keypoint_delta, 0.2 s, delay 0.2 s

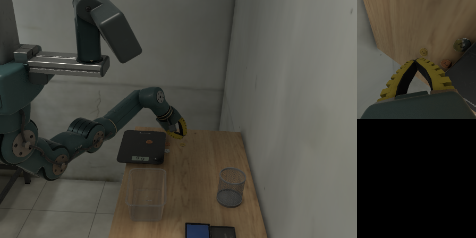R 52 738 1193, 49 82 29, -70 57 -43, 0. Base. Camera 775, 3 49 87, 100 -5 0

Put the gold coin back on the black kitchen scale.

R514522499498497510493502505
